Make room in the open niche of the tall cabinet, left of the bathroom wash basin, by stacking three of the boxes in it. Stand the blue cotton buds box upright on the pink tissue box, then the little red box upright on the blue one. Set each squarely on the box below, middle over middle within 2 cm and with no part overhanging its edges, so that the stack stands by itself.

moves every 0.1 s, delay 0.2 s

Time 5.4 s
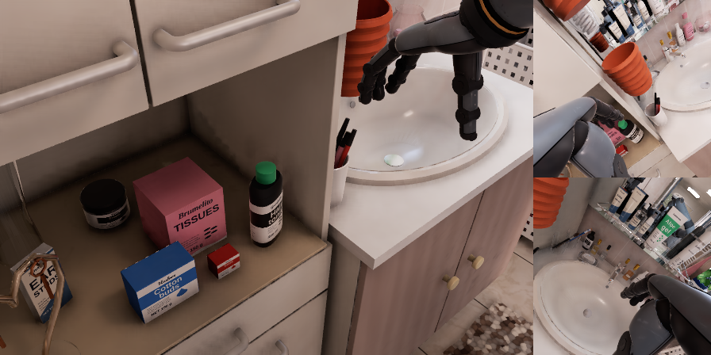C540 R611585456500600500439500579096t517487622i529606624m506607625r482607621e697558486 L543582378500600501562500422096t517513622i529394623m506393625r482393621e588593300

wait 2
Lr501511501
Lr504542495
Lr505562468
Lr503550450
Lr501522458
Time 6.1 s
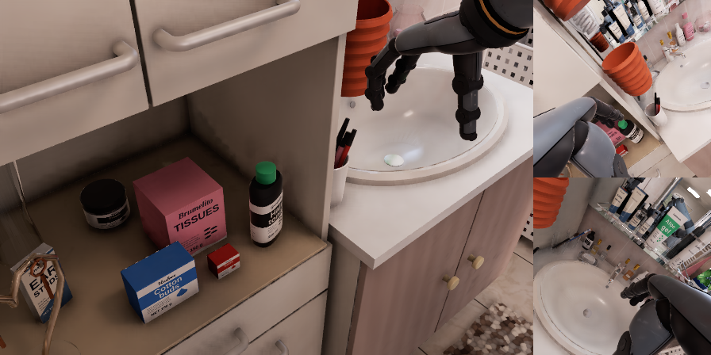C540 R611585456500600500439500579096t517487622i529606624m506607625r482607621e697558486 L543582378500600501562500422096t517513622i529394623m506393625r485424619e588593300

Lr500504480
Lr500501493
Lm500501500r500499495
L495503500499500501500t500494502i499506501m500506500
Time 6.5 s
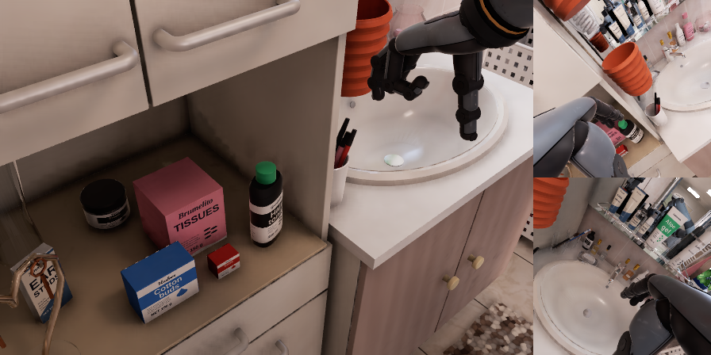C540 R611585456500600500439500579096t517487622i529606624m506607625r482607621e697558486 L543582378500600501562500422096t517513622i529394623m506393625r487461570e588593300

L486508500499500503500t500489502i499511501m500512500
L476514500498500505500t500494502i500503501m500503500r500500499
L466520500497500507500t500481503i499508502m500510501r500500497
L459523500496501509500t500497500i500503500m500503500r500501500
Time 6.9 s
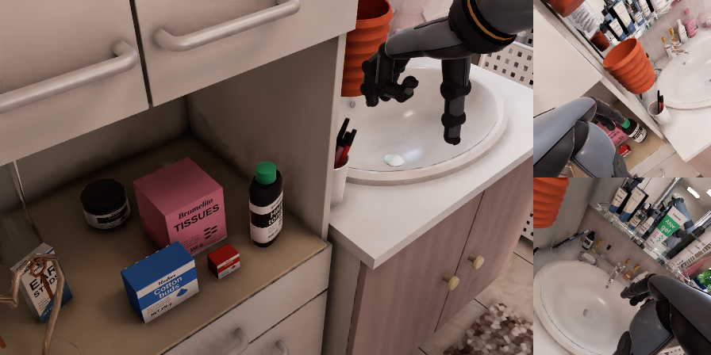C540 R611585456500600500439500579096t517487622i529606624m506607625r482607621e697558486 L537585378496600499562501422086t517505624i528402625m506402625r487459567e588594299

L456525500496501510500t500492501i500505500m500506500r500500499
L456526500496500510500t501481499i499509500m500510499r500500498
L455526500497500510500t500505499i500497500m500499500r500500501
L455526500497500510500t500498499i500502500m500502500r500500501
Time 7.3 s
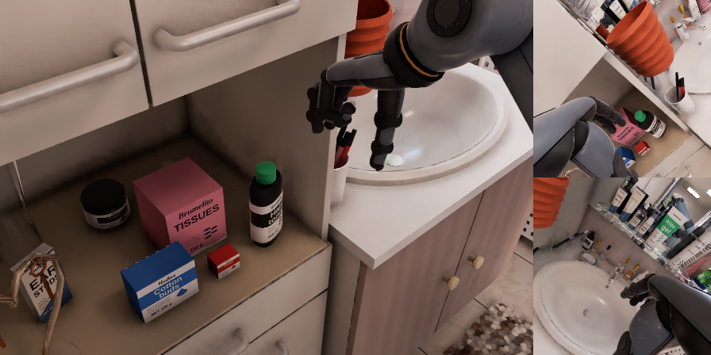C540 R611586456500600500439500579096t517487622i529606624m506607625r482607621e697558486 L518596378483598493561504421065t517491626i528409626m506409625r487460565e587592300

L455527500496500510500t499514498i501495499m500494500r500500502e496491504
L455527500496500510500r500500501e494488506
L455526500496501511500t500508499e492487508
L455526500497501511500e490489512
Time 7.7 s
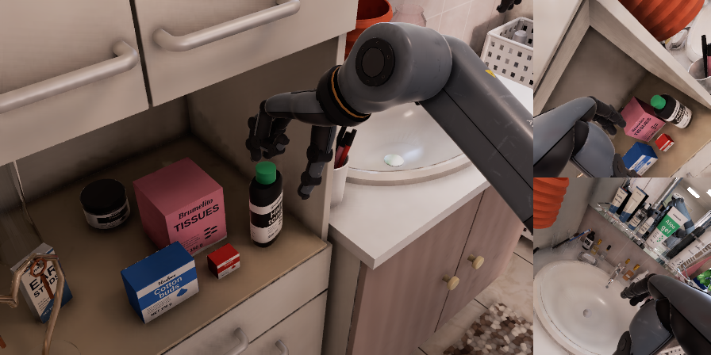C540 R611586456500600500439500579096t517487622i529606624m506607625r482607621e697557486 L497607378470595487560508420075t516498624i528406625m506407625r487460566e585588302

L454526500497500511500m500499500e489491514
L454526498497500510500e487498517
L453525496497500510500e484513522
L454527497497500511500e485527524
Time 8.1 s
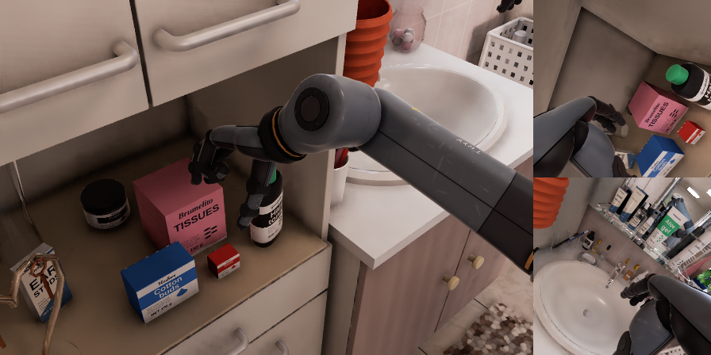C540 R611585456500600500439500579096t517487622i529606624m506607625r482607621e697558486 L477619377457588481558511419080t517502624i528405625m506405625r487460567e580584309

L456530498497500510500e485534529
L463531499497500508500
L473531500498500505500
R501500500 L483526500499500503500
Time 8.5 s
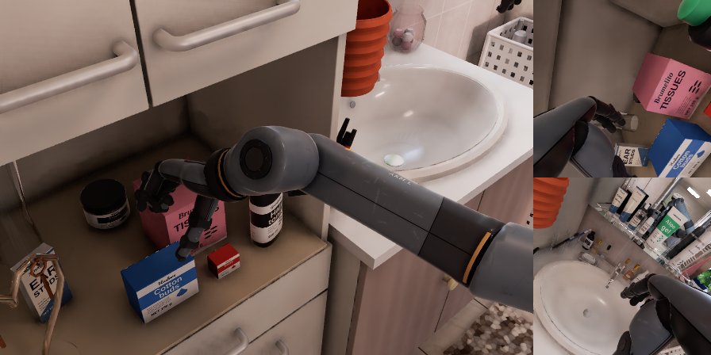C540 R611585456500600500439500579096t517487622i529606624m506607625r482607621e697557486 L458631377446581477556514419080t517502624i528405625m506405625r487460567e574596321

L491518500
L496510500
hold
hold
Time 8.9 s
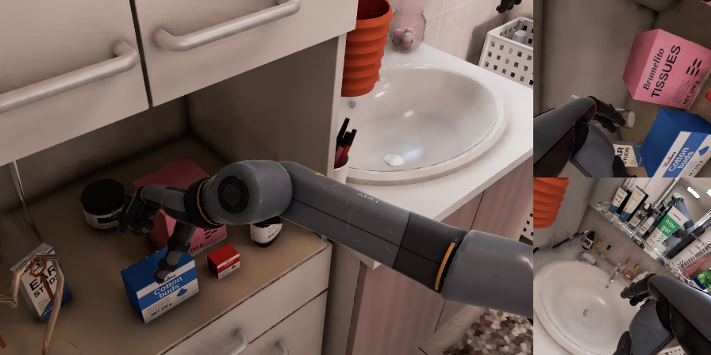C540 R611586456500600500439500579096t517487622i529606624m506607625r482607621e697558486 L453640378444580476556515418080t517502624i528405625m506405625r487460567e572601327

L501501501i500499500
L500506501
L500514500t500492501i500503500m500504500r500500499
L500522501t500499500i500501500m500502500r500500501
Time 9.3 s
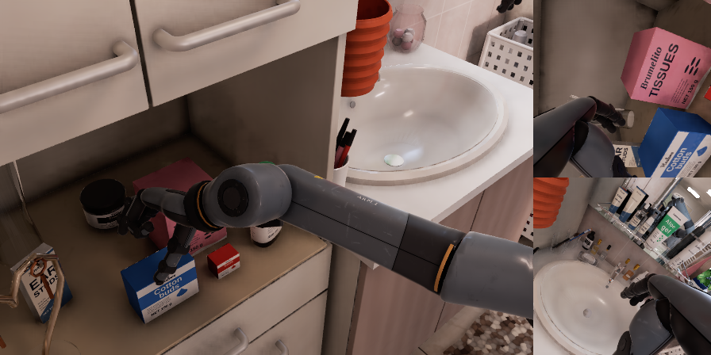C540 R611585456500600500439500579096t517487622i529606624m506607625r482607621e697558486 L453641378444579476556515418080t517502624i528404625m506405625r487460567e572602328

L500528501t500498500r500500501
L500528501t500488500i500506500m500507499r500500498
L500525500t500501500i500501500m500501500r500500499
L500518501t500498500i500501500m500502500
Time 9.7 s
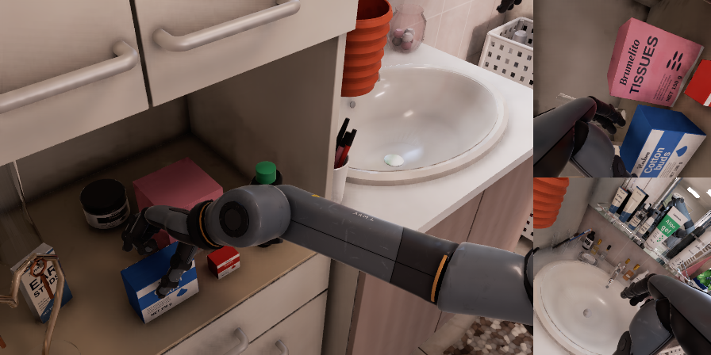C540 R611586456500600500439500579096t517487622i529606624m506607625r482607621e697558486 L453652378444580477556515418071t517496624i528407625m506409624r487460566e573607330

L501511501t500506499m500497500r500500501
L500504500m500498500
hold
hold
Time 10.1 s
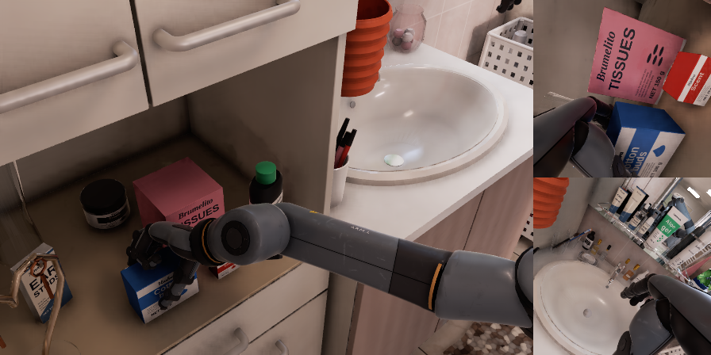C540 R611586456500600500439500579096t517487622i529606624m506607625r482607621e697558486 L453658379444579477555515418071t517497624i528408625m506409624r487460566e573610332

L501500500t500497500i500501500m500503500
Lt500491500i499506499m500509500
Lt500488500i499510500m500512500
Lt500488500i499511500m500512500
Lt500489500i499512500m500510500
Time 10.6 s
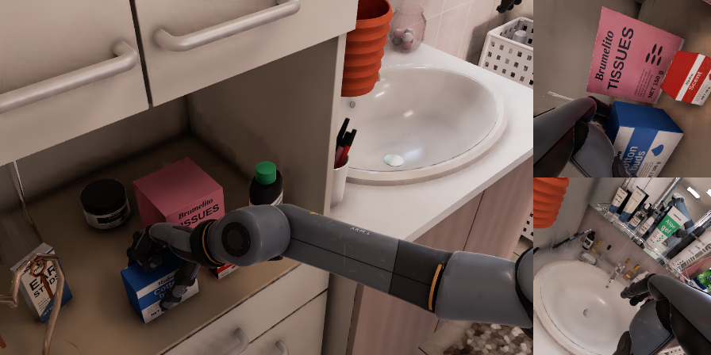C540 R611586456500600500439500579096t517487622i529606624m506607625r482607621e697558486 L453658378444579477555515418063t517493624i527413625m506414625r487460566e573610332

Lt500502500i500505500m500505500
Lm500499500
Lt500496499i500501499m500502499
Lt501489499i500504499m500505498r500500497
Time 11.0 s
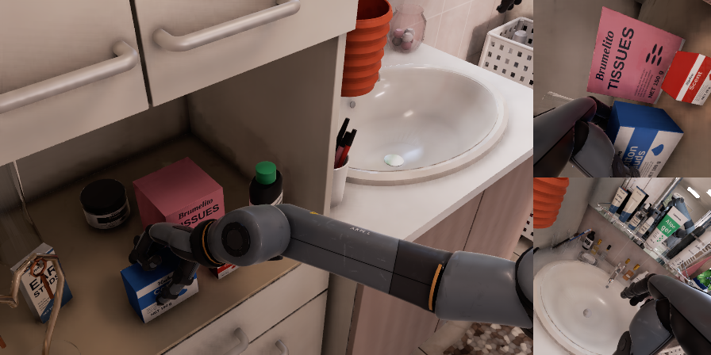C540 R611586456500600500439500579096t517487622i529606624m506607625r482607621e697558486 L453658379444579477555515418049t517488624i526423625m506423625r487460566e573610332

Lt501486498i500506499m500507498
Lt501488499r500500497
Lt501487499i499507500m500508499r500500497
Lr500500497
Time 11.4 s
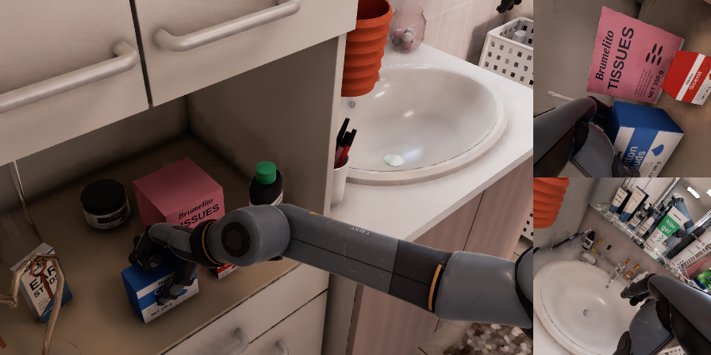C540 R611586456500600500439500579096t517487622i529606624m506607625r482607621e697558486 L453658378444579477555515418046t517486623i526424624m506423624r487460563e573610332

Lr500500497
L500499500r500500497
L500493500
L500485500
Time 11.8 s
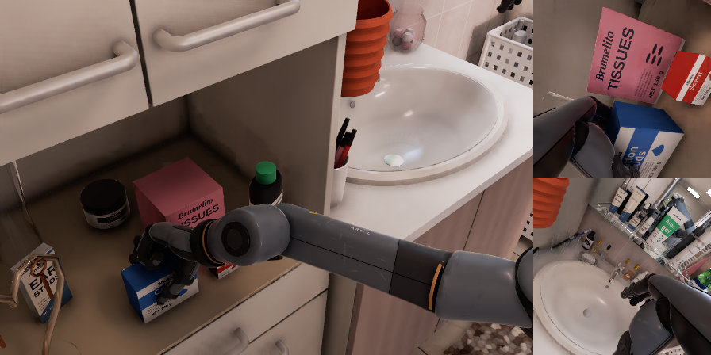C540 R611586456500600500439500579096t517487622i529606624m506607625r482607621e697558486 L453658379444579477555515418045t517486624i526425625m506424625r487460560e573610332

L501473500t501486498r500499498
L501464500
L501458500501501500500
L501455501r500498499
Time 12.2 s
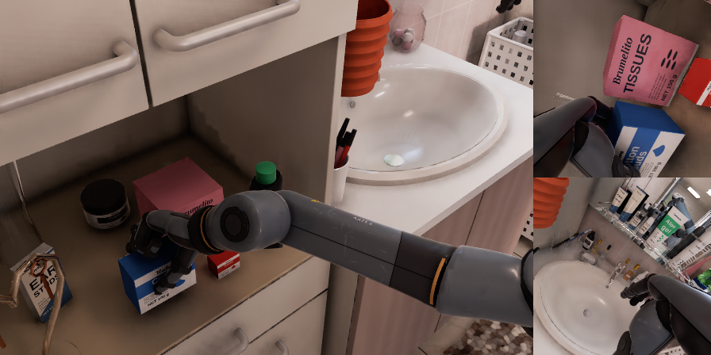C540 R611586456501600500439500579096t517487622i529606624m506607625r482607621e697558486 L453647378444579477556515418045t517486624i526425625m506424625r487459557e572605329

L501457501500500500500
L501463501
L501472500
L500480500
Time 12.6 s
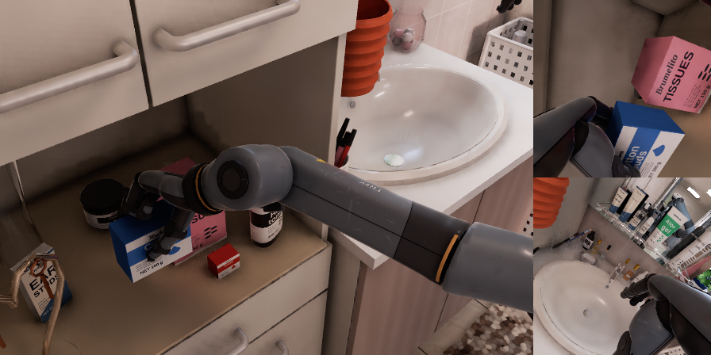C540 R611586456500600500439500579096t517487622i529606624m506607625r482607621e697558486 L453629378443579477555516418045t517486624i526425625m506424625r486457556e572597326

L500490500
hold
L501500500
hold
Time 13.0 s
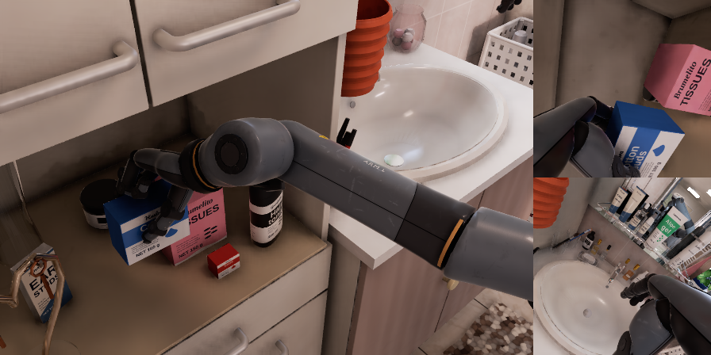C540 R611586456500600500439500579096t517487622i529606624m506607625r482607621e697558486 L453624378444579477555516418045t517486624i526425625m506424625r486457556e571595326

L500499502
L501500509
L502501519
L503501530500500499500
L504502539
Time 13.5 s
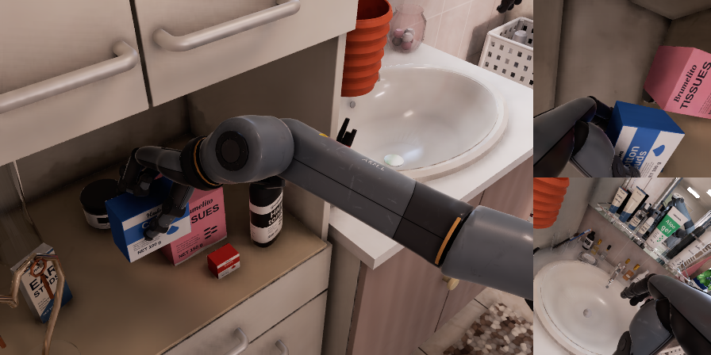C540 R611585456500600500439500579096t517487622i529606624m506607625r482607621e697558486 L454624381444579477555516418045t517486624i526425625m506424625r486457556e571596327

L505502545500499499500
L505502547500499498500
L504501542
L504501535501500499500
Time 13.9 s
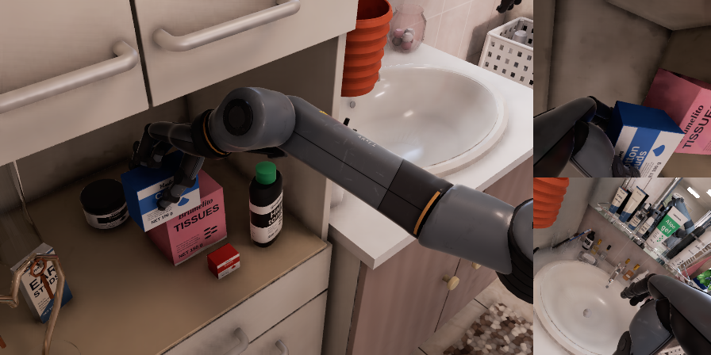C540 R611586456501600500439500579096t517487622i529606624m506607625r482607621e697557486 L456625399445580477556515418045t517486624i526425625m506424625r486457556e568599338

L503500524
L502500514
L501499506
L501500502
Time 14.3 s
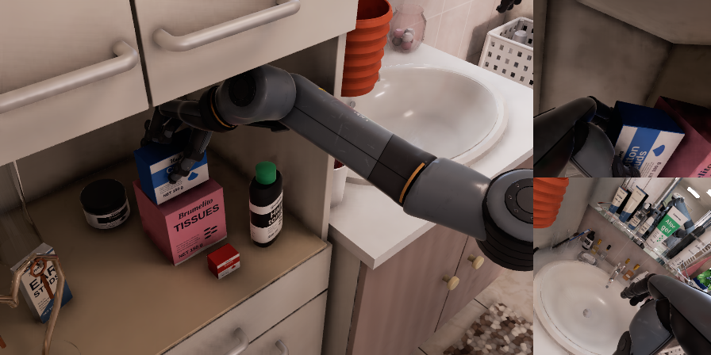C540 R611586456500600500439500579096t517487622i529606624m506607625r482607621e697557486 L457625413447581477556514419045t517486624i526425625m506424625r486457556e567600350

hold
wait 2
L500500501
L500502501
L500504501
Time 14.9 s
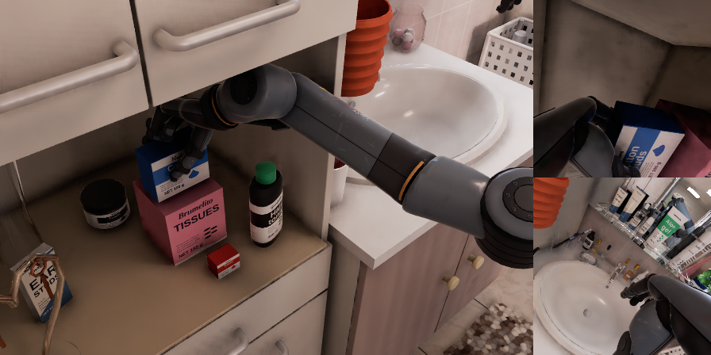C540 R611586456500600500439500579096t517487622i529606624m506607625r482607621e697558486 L457626414446581477556514419045t517486624i526425625m506424625r486457556e567600351

L500505500
L500504499
L501499500
L500499500
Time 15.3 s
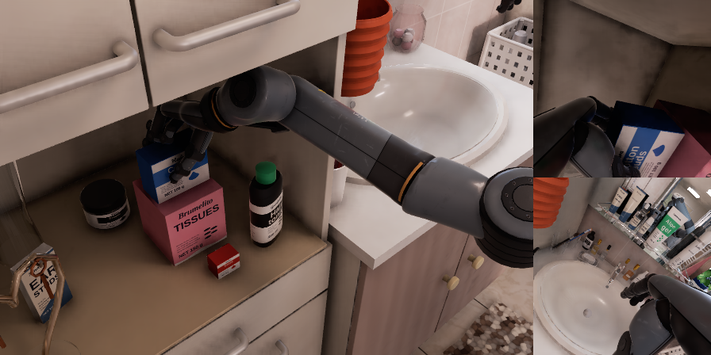C540 R611586456500600500439500579096t517487622i529606624m506607625r482607621e697557486 L457627414446581477556515418045t517486623i526425625m506424625r486457556e567601352

hold
hold
hold
Lt500486499i500506499m500506499
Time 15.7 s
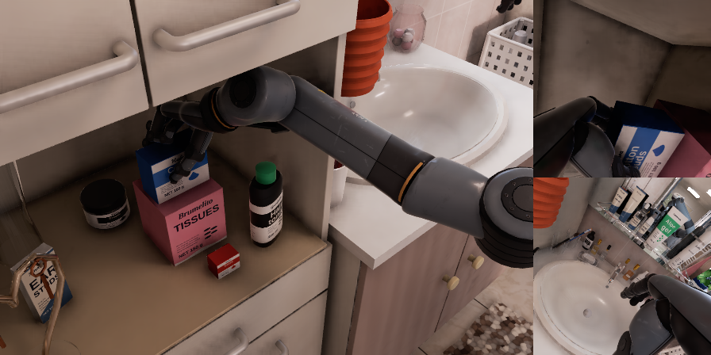C540 R611586456500600500439500579096t517487622i529606624m506607625r482607621e697558486 L457627414446581477556514418045t517486623i526425625m506424625r486457556e567601352

Lt500489499i500505499m500505499
Lt500496500i500502500m500502500
Lt501500500i500499500m500499500
Lt500501500i500499500m500499500
Lt500501500i500498500m500498500
Lt500502500i500498500m500498500
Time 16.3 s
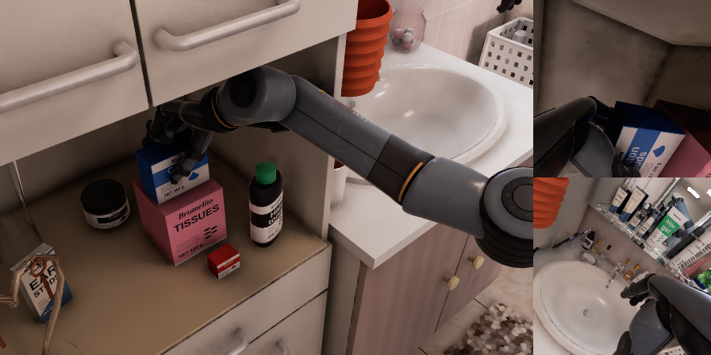C540 R611586456500600500439500579096t517487622i529606624m506607625r482607621e697558486 L457627414446581477556514419049t517488624i526423625m506422625r486457556e567601352

Lt500505500i501494500m500495500r500500501
Lt500510500i501488500m500490500r500501505
Lt500513500i501485500m500486500r500503506
Lt500513500i501486500m500485500r500502507
Lt500507500r500501505
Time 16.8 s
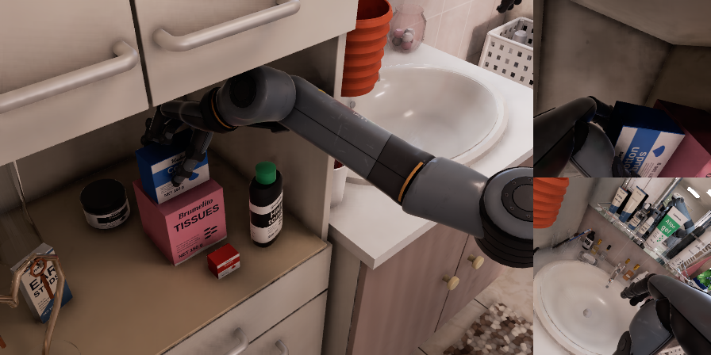C540 R611586456500600500439500579096t517487622i529606624m506607625r482607621e697558486 L457627414446581477556514419070t516498624i527411625m506411625r487459560e567601352

Lr500500504
hold
L500498499502501501500
L500495499505503502500
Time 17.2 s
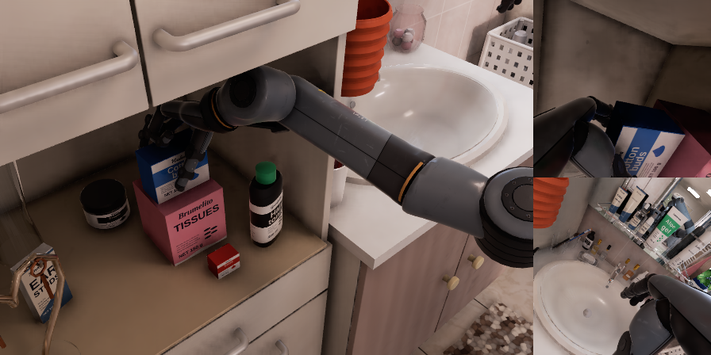C540 R611586456500600500439500579096t517487622i529606624m506607625r482607621e697558486 L457627414446581477556514418086t516505624i528402625m506402625r487460566e567601352

L500492499508505502500
L500490500511507503500
L500490499512508504500
L500489499513509505500
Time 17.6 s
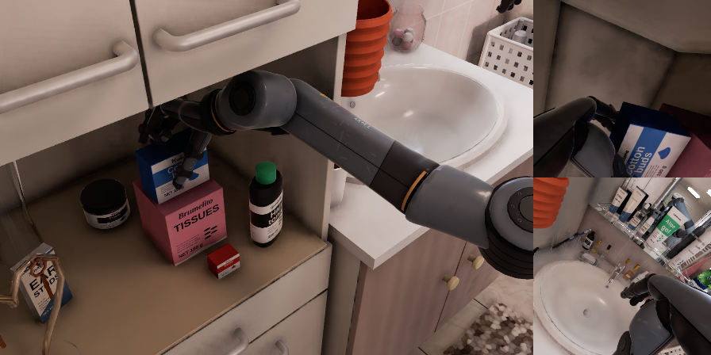C540 R611586456500600500439500579096t517487622i529606624m506607625r482607621e697558486 L457624414443581491550526417086t516505624i528402625m506402625r487460566e568602346

L500489498513509505500
L502490495513509504500
L509493484511506502500
L518497472508504499500
